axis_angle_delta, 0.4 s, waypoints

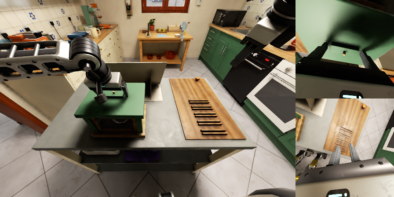R 407 -333 367, 36 -10 -93, 45 -85 27, 28. L 448 110 214, 35 -3 -94, 10 99 0, 102. Base. Head -5 46. Camera 121 -8 507, 70 -7 -71, -9 -100 0

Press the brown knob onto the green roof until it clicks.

right position: 0.0 0.0 0.0
left position: -1.0 0.1 4.6; rotation: -0.83 0.56 -0.01 0.4
head: 0.1 0.0
